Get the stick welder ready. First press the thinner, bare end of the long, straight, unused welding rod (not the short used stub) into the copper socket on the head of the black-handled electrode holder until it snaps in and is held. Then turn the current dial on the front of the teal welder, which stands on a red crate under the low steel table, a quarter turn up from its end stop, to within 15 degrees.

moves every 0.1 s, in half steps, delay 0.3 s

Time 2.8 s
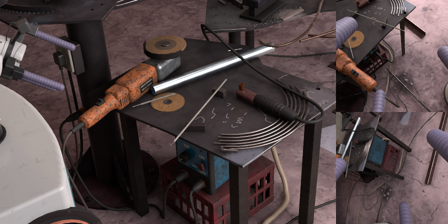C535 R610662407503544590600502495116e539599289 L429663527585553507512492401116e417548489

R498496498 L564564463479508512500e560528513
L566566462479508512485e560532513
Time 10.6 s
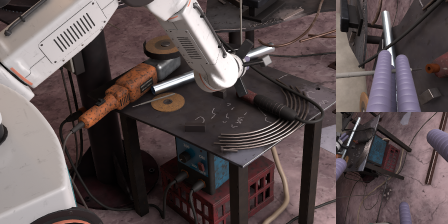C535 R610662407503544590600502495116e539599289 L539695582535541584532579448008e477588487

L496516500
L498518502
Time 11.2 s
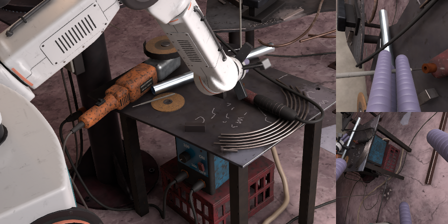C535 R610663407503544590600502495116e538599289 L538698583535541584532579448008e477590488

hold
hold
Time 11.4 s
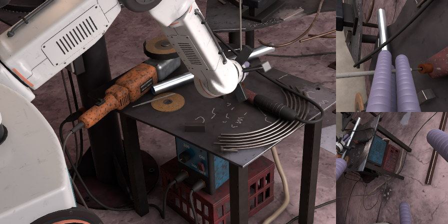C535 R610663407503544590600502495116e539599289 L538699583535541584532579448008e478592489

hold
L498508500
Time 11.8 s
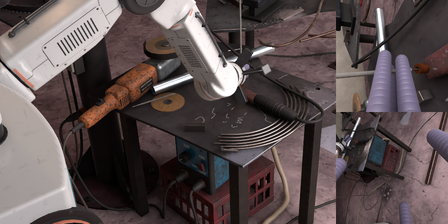C535 R610662407503544590600502495116e538599289 L538701583535541584532579447008e478593489

L498522500
L498530500
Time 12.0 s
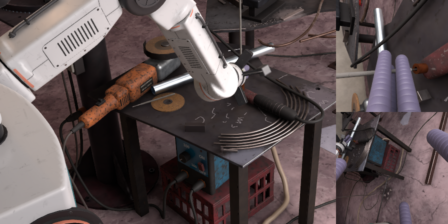C535 R610662407503544590600502495116e538599289 L538703583535542584532579447008e478593489

L500538502
L498540498498500502500
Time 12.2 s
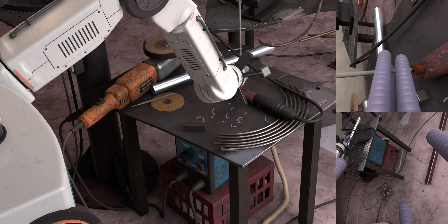C535 R610662407503544590600502495116e539599289 L538703583535541584532579448008e479595489

hold
hold
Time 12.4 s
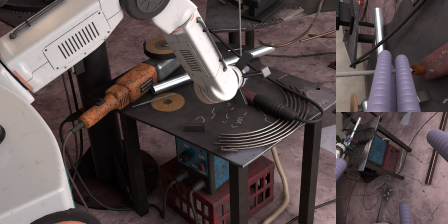C535 R610662406503543590600502495116e539599289 L538703583536540584533579448008e479595489

hold
L498526498
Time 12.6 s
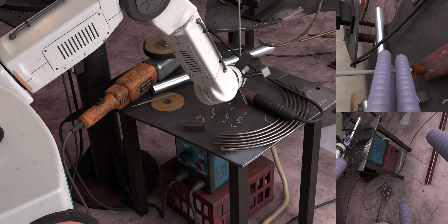C535 R610662406503543590600502495116e539599290 L538703583535540585534579449008e480596489

L498514498
L498504498
L498494498
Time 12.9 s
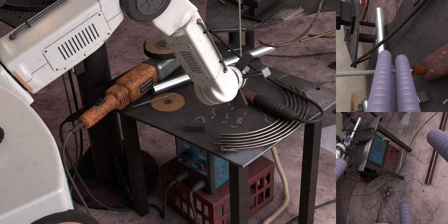C535 R610662406503543590600502495116e539599290 L538703583535539585534579449008e480597489

hold
L498492498
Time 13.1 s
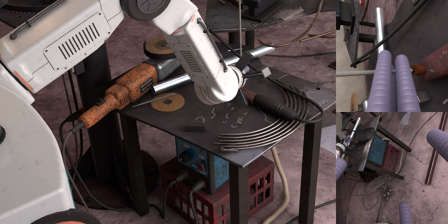C535 R610663407503544590600502495116e539599290 L538703583535540585534579449008e480596489

hold
hold
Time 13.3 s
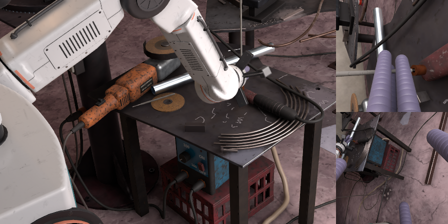C535 R610663407503544590600502495116e539599289 L539703583535541584533579448008e479595489

L498500500
L498502500500500498539
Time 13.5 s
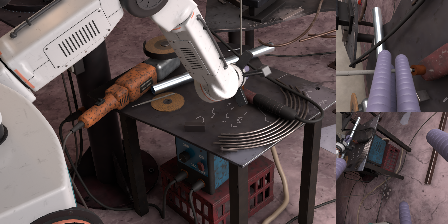C535 R610662407503544590600502495116e538599289 L538703583535542584532579448008e479594489

hold
hold
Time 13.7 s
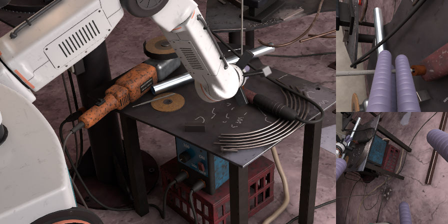C535 R610662407503544590600502495116e538599289 L538702583535542584532579448008e479594489

hold
hold
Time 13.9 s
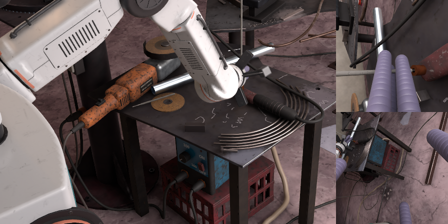C535 R610662407503544590600502495116e538599289 L538703583535541584532579448008e479594489

L498500500
L498498496
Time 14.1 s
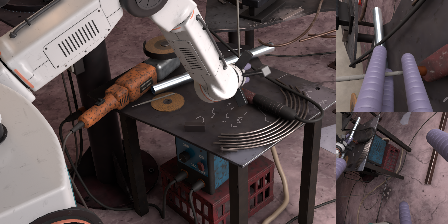C535 R610662407503544590600502495116e538599289 L538703583535541584533579448039e479594489

L492490479
L481482458
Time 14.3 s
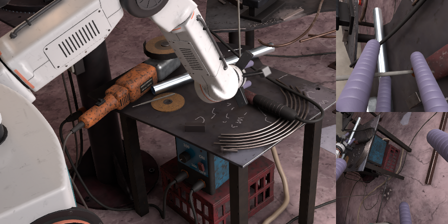C535 R610662407503544590600502495116e539599289 L538703583535541584532579448048e479594489

L463476438e500460462
L446476428e497452454
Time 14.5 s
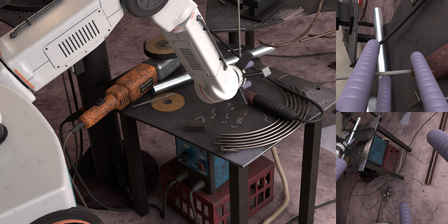C535 R610663407503544590600502495116e539599289 L538703582535541584532579448048e479594489

L431480427e494454460
L424486432e492460467
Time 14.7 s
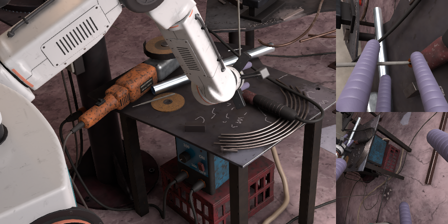C535 R610662407503544590600502495116e539599289 L536700576535541584532579448048e479591486

L419494439e493470473
L415502441e495480476
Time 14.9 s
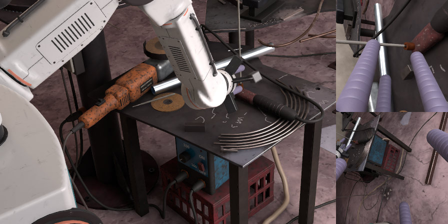C535 R610662407503544590600502495116e538599289 L529698568535541584532579448048e478585481

L413510443e502490480
L413516445e508502483
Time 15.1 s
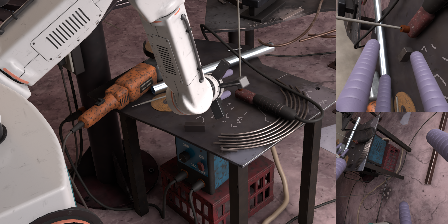C535 R610662407503544590600502495116e539599289 L520696560535541584532579448048e477580477

L416524449502500502500e510516503
L416534451504502502505e516534518
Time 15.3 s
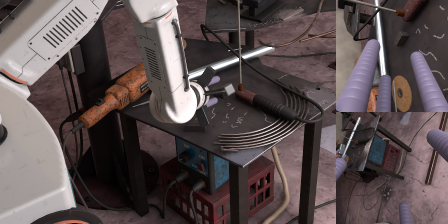C535 R610663407503544590600502495116e539599289 L511697554535541584532579447048e476577475

L419544457508504501500e534560512
L423552462510506503508e537580524
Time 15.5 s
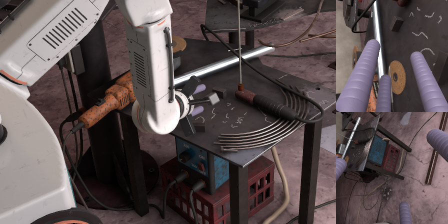C535 R610662407503544590600502495116e539599289 L502699548535541584532579448048e477576473

L432560467511506505500e529596543
L437568475510506503500e522612554
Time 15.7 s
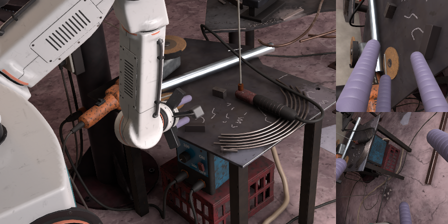C535 R610662407503544590600502495116e539599289 L492703542536540584531580449048e478579474

L448574486512506503500e516620555
L457576493512506503500e506622552
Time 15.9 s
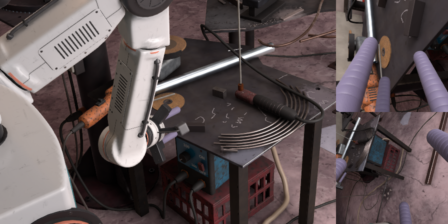C535 R610663407503544590600502495116e539599289 L484709538538537585528583451056e482588476

L464582500512506503500e495622549
L471590509513506505500e487626544
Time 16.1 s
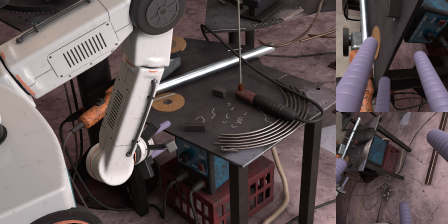C535 R610662407503544590600502495116e539599289 L478717536539534585526585454056e485600482

L482592522513508505500e488618521
L491590531513508505500e488614503
